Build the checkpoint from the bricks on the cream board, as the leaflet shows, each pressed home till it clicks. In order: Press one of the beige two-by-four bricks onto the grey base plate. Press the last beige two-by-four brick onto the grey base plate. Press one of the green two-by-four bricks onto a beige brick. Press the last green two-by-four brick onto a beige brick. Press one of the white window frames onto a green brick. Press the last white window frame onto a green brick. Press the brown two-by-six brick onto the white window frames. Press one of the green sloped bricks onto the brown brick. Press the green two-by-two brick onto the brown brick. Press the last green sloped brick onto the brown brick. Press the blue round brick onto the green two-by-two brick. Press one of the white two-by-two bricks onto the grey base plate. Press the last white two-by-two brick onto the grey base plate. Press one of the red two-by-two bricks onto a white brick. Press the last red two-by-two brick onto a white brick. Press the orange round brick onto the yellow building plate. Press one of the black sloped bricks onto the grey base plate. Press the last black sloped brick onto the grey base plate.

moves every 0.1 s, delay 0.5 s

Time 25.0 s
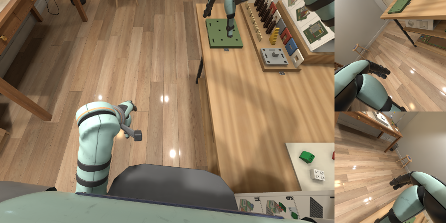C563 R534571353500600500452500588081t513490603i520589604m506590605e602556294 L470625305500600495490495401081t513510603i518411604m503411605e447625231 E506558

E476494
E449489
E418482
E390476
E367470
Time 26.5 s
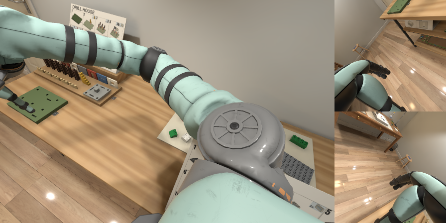C545 R398578302500600500401500485081t513490603i520589604m506590605e477562344 L421631224505600498590495456081t513510603i518411604m503411605e483631176 E436542

hold
hold
hold
hold
hold
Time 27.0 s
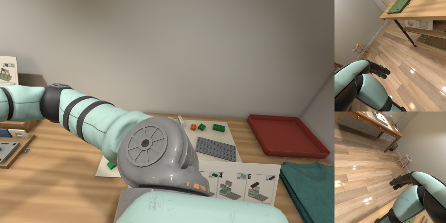C540 R379580262500600500412500453081t513490603i520589604m506590605e440564329 L427633197505600500599495489081t513510603i518411604m503411605e501633173 E416538

Re502488505
Re503475508
Re504471508
Re504472506
Re503481504
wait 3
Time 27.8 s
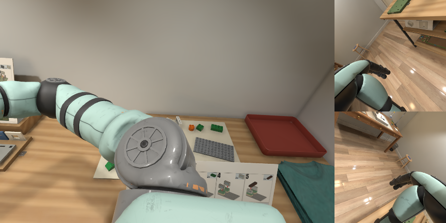C539 R379580262500600500412500452081t513490603i520589604m506590605e440556332 L427634197505600500599495489081t513510603i518411604m503411605e502633173 E416538

hold
R502511500t500502501i500495501m500498500
R505525503t500507501i500490501m500492500
R515533515500501500500t500512501i500486501m500488500
R525536528500502500500t500512501i500488500m500488500
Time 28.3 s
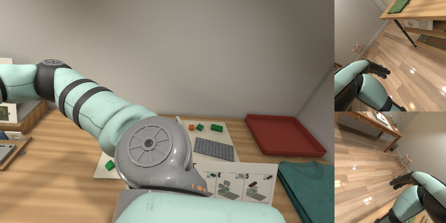C539 R379580262500600500412500452081t513490603i520589604m506590605e441551333 L427633197505600500599495489081t513510603i518411604m503411605e502633173 E416538

R534533538500503500500i500489500m500488500
R539527543500504500500t500506499i500496500m500489500
R541522545500504499500t500503498i500496500m500495500
R541520545500503499500t500507499i500497500m500496500
R541518545500503499500t500502500i500496500m500497500
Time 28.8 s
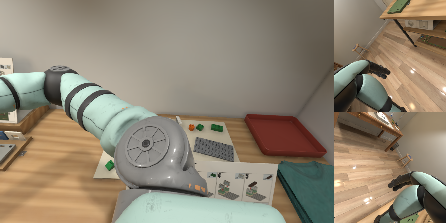C539 R384592267500600500412500453069t513497604i520577606m505580605e448558341 L427634197505600500599495489081t513510603i518411604m503411605e502633173 E416538

R541517546501504499500t501514499i500491499m500490498
R541516547501504499500t500503500i501500500m500499500
R541516547500504499500t500511498i500496499m500496499
R541516547500504499500t499497500i500504500m500504501
R541515546501504499500
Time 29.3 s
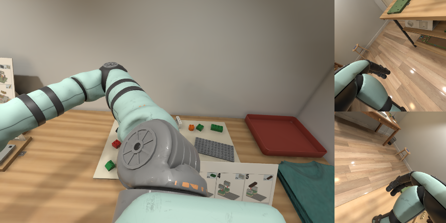C540 R404606291499600499409499459048t513508604i520568606m505569605e477557358 L427633197505600500599495489081t513510603i518411604m503411605e501633173 E416538

R541514546501503500500
R542515546500504500500
R541515546500504499500
R541515546500504499500
R541515546500504500500
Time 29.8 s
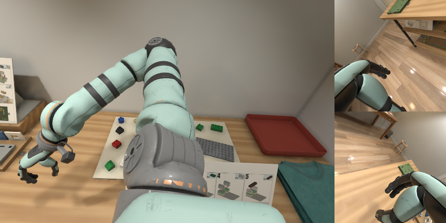C540 R427616317499600500406499466037t513516604i520565605m505565605e505535359 L427633197505600500599495489081t513510603i518411604m503411605e501633173 E416538

R542514546500504500500e497492496
R542514546500504499500e495498499
R541514546501504499500
R540515546501504499500
R540514547501504500500
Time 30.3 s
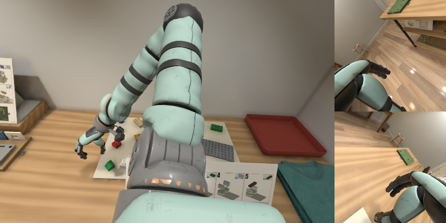C539 R449625344499600500404499473043t512512604i520567605m505567605e512520353 L427633197505600500599495489081t513510603i518411604m503411605e501633173 E416538

R541514547500504500500
R541514546500504500500
R540515546501504500500
R539515545501504499500
R535514540501504499500 L500499499
